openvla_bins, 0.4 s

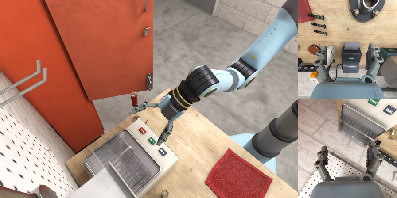R -13 90 600, -67 59 46, 70 71 10, 104. L 420 442 405, 1 59 80, 66 60 -45, 104. Camera 1675, -1 -59 -80

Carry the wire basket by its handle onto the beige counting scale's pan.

done
